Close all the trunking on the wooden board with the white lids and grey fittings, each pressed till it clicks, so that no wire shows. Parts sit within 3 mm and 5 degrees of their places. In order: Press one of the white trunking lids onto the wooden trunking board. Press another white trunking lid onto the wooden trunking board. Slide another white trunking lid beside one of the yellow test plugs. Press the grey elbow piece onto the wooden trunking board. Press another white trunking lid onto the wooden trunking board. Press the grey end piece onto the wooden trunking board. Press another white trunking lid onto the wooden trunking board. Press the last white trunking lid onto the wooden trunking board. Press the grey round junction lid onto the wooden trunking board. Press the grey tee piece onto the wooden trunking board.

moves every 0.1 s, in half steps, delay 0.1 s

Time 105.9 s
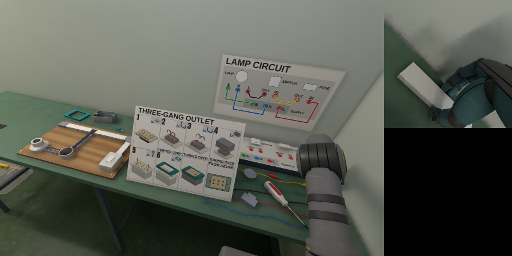C535 R656647372502600500597498476031t513518604i517561605m504563605e579570324

hold
hold
R501500498499500502500t500504500i500496500m500496500
hold
R503500499i500496500m500496500
Rt500504500i500496500m500496500
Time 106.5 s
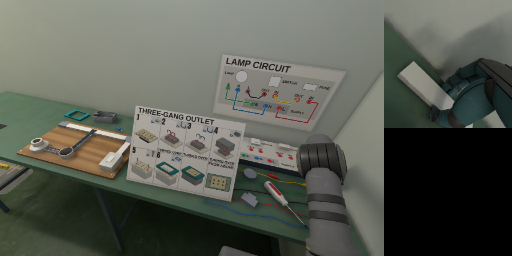C535 R656648371501600499597499476028t513519604i517559605m503560605e579571324

Ri500496500m500496500
R501494498t500498500i500498500m500496500
R501470498t500501500m500501500
R500436500t500508499i500496499m500499500
R494392499t501515497i500492498m500498499
R484358496500498500500t501515496i500491497m500496498
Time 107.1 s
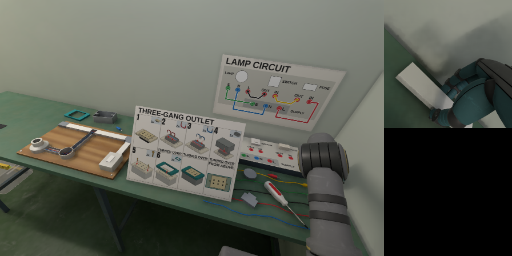C535 R656644371501600499597499476025t513519604i517557605m503558605e579569322

R467338490500492500500t501515496i500490497m500494498
R451334487499488502500
R437334482499486502500
R431336481499486502500
R427336481499486502500
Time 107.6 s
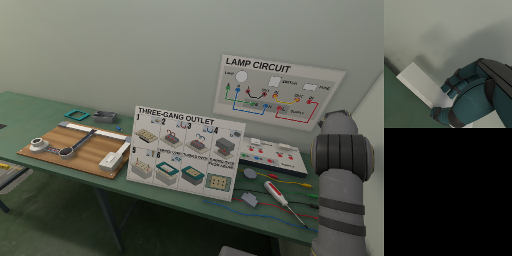C535 R649613370501600500598499482023t513521604i518556605m503557605e574554311

R427338481499486502500
R428342482499486502500
R433352482499486502500
R445378486499488502500
R459410488499490502500
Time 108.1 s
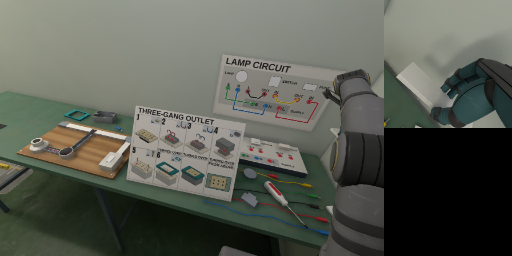C535 R635580366501600500600499492023t513521604i518556605m503557605e570544298

R476446495
R488474496
hold
hold
hold
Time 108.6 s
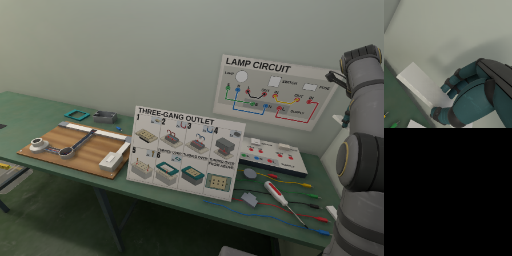C535 R629568364500600500600500496023t513521604i518556605m503557605e570543295

hold
B500502500
B500506500
B500512500
B499518500
B499523500
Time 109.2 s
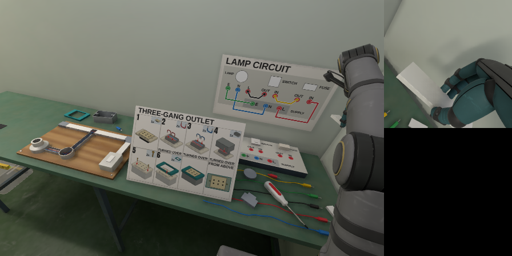C535 R627568365500600500600500496023t513521604i518556605m503557605e567543296

B499527500
B499532500
B499537500
B499541500
R499498502 B499545500
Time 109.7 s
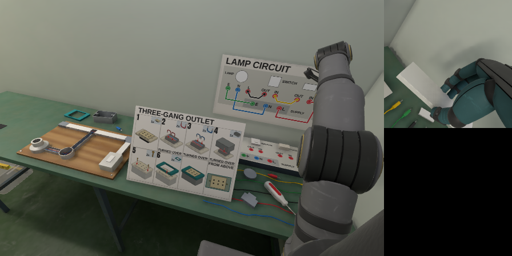C535 R611568368500600500600500496023t513521604i518556605m503557605e552543299

B498550500
B498554500
B498557500
B498560500
Rt502514496 B498563500
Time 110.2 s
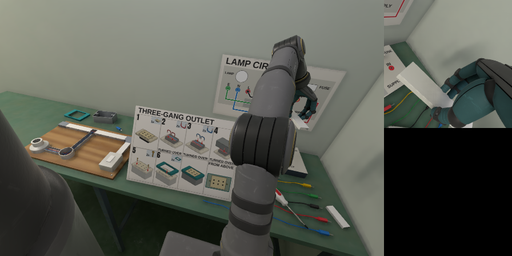C535 R585568374500600500600500496023t513521604i518556605m503557605e525543305

B498566500
B498569501
B498571501
B498572500
B498573500
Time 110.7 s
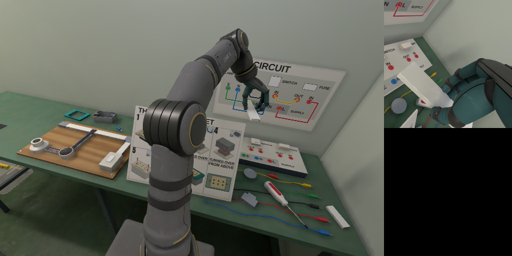C535 R550568382500600500600500496023t513521604i518556605m503557605e490543313

B497575500
B497576500
B498576500
B498576500
B498576500
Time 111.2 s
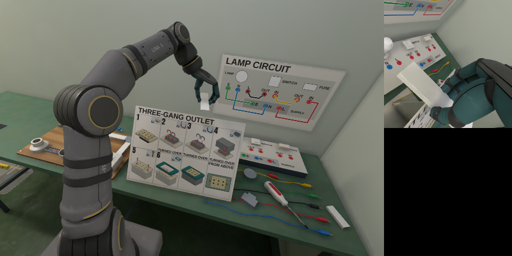C535 R510568391500600500600500496023t513521604i518556605m503557605e451543321

B498575500
B497574500
B497572500
B498571500
B498569500
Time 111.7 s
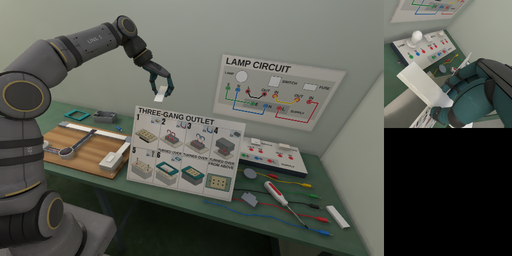C535 R471568399500600500600500496023t513521604i518556605m503557605e412543330

B498566500
B498563501
B498561501
B498558500
B498554500
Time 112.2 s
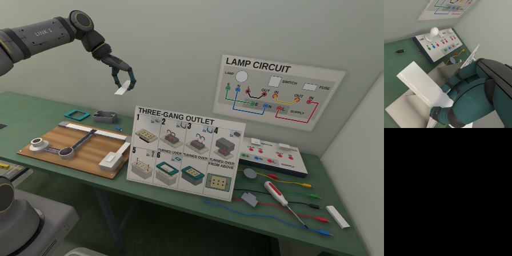C535 R437568407500600500600500496023t513521604i518556605m503557605e378543337

B499550500
B499546500
B499542500
B499537500
B499533500
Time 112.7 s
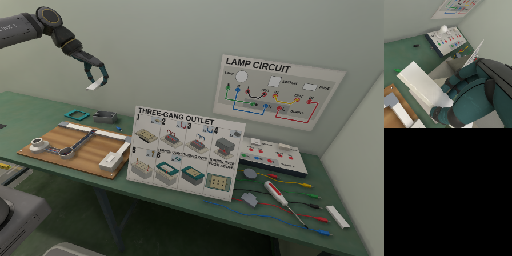C535 R411568412500600500600500496023t513521604i518556605m503557605e352543343

B499528500
B499523500
B499518500
B499513500
B500508500
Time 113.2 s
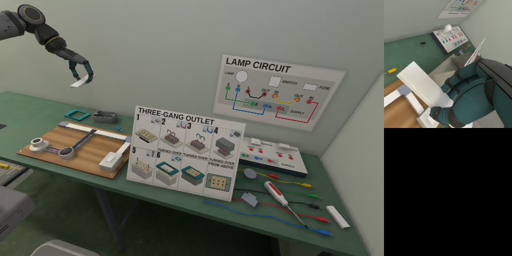C535 R397568415500600500600500496023t513521604i518556605m503557605e338543346

hold
hold
hold
hold
R500504500
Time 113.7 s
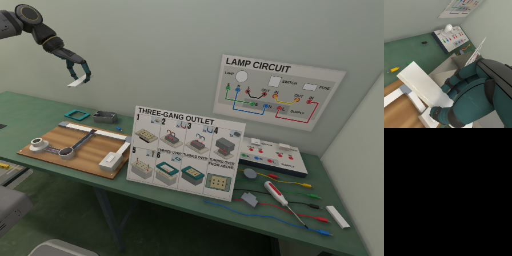C535 R395568416500600500600500496023t513521604i518556605m503557605e336543346

R494528499501502503500t500514497
R486558497504506506500
R473602496506510510500
R462638495507512513500
R457660492509514513500
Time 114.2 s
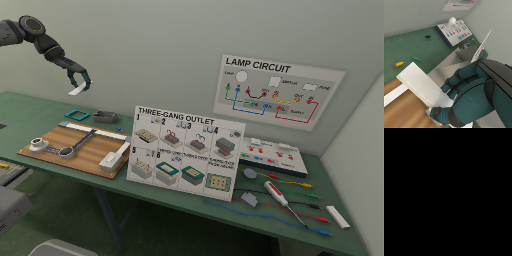C535 R392579415497600502600504493023t513521604i518556605m503557605e335542344

R455670491509514513500
R453672490511516514500
R453672490511514514500
R458670490511514514500
R464660491509512513500
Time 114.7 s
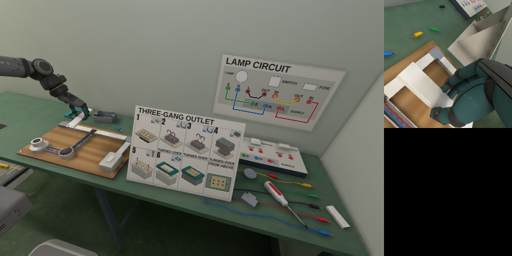C535 R383614414488599510598514483023t513521605i518556605m503557605e333541342

R476632495508508511500t501515496m501495499
R488600496
R496560498504502504500
R501528498
hold
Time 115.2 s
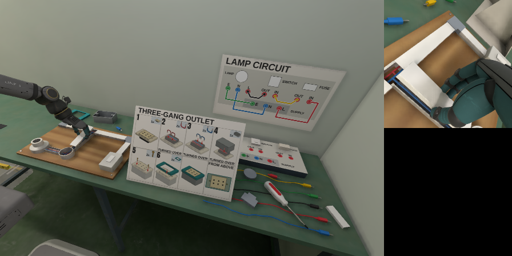C535 R378637413482597514596520480023t513521604i518556605m504557605e331545349

hold
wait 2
R503502504495504502500
R503506504491506504500
R501512503
R501516498495504502500
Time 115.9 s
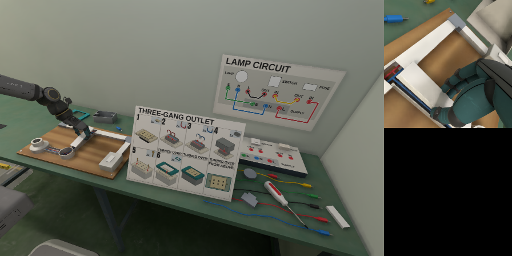C535 R379638414481597513595521478023t513521604i518556605m504557605e331546351

R499514497496510498500t502515496
R498508499496516494500
R494506499495514484500
R491504500491506473500
R489506499488498470500
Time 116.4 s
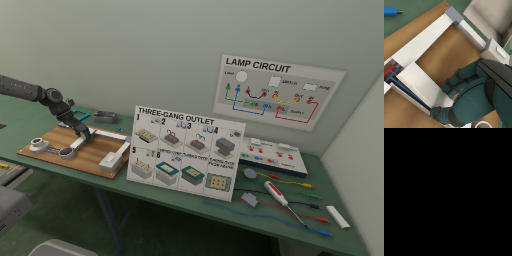C535 R378640413485598511594518470023t513521604i518556605m504557605e329548354

R489506499487492471500
R494510499484492483500
R497512501483494494500
R501512503484496501500
R501512503487498503500
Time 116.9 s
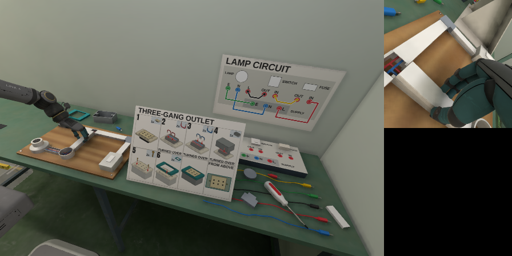C535 R377642413500600501596500473023t513521604i518556605m504557605e323552357

R501508503
hold
R502502501497500501500
hold
Rt503515496i499491498
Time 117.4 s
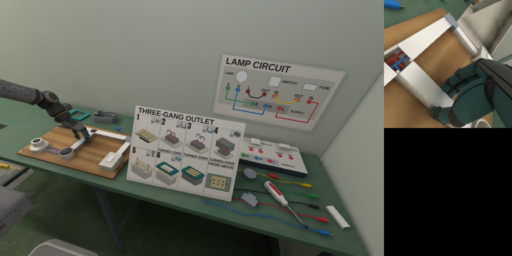C535 R377643413500600496596499473023t513521604i518556605m504557605e323553360

hold
R502506501t504522492i499486496m500492497
R502510501t504526490i499484495m500491497
R502514501500500500500t504527489i499482494m500490496
R502518501
R502520501t504527490
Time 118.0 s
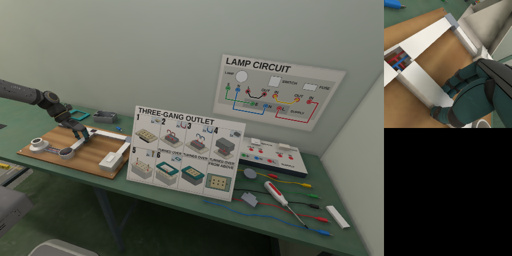C535 R377643413500600495596499474022t513522604i516556605m504557605e323554360

R502520501
Rt503527490
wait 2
R500514500t502521494i501487496m500493498
R500508500t501507499i501495499m500498500
R502504501t500499500i500501500m500501500
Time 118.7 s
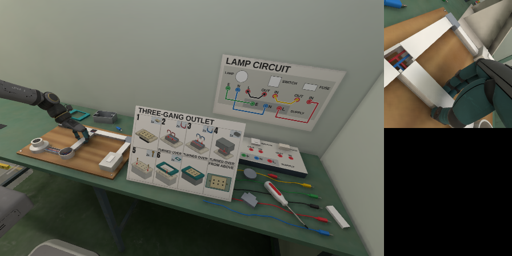C535 R377644413500600495596499474022t512521604i516555605m504556604e323554361

R502500501500500500500t500499500m500501500
R502498501t500499500i499502500m500502500
R502490501t500498500i499502500m500502500
R502468501t501495500i500506500m500506500
R505440498t501491500i501509500m500509500
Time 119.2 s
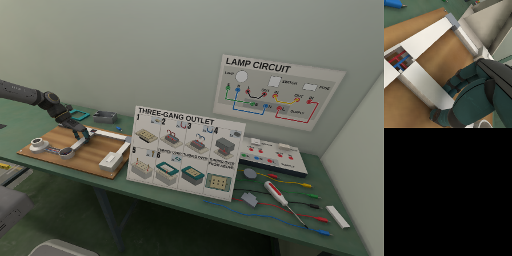C535 R377644413500600495596499474027t512518604i516558605m504558605e323554361

R524408483500496500500t501494500m500507501
R547388465502492501500i502505500
R578390443502488501500
R602404426502486501500
R617418413503482499500m499500500
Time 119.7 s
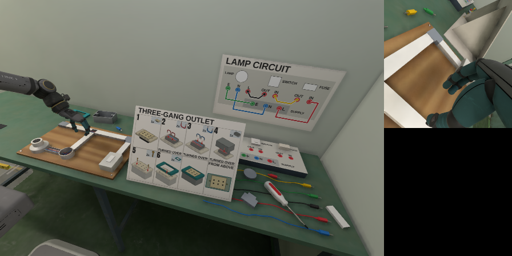C535 R383626409500600496597499477043t513511604i517567605m504567605e328546350

R623426410503482499500
R625428406503482499500
R624430408502482501500
R623432411502482501500
R614436416503482499500
